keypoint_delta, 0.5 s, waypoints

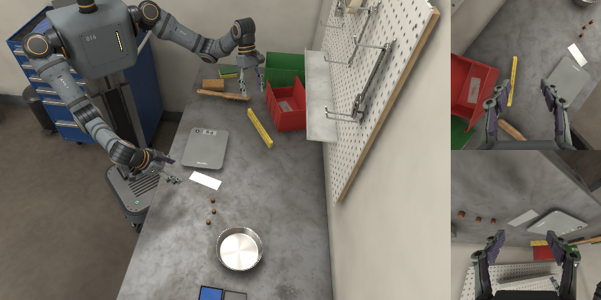R -186 896 678, 57 77 28, -38 -6 92, 80. L 102 756 962, 16 91 -37, -87 -5 -49, 60. Camera 1003, 0 76 66, 100 0 0

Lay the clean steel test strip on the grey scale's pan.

R420468458452517434528519449 L452572383517502502499504528
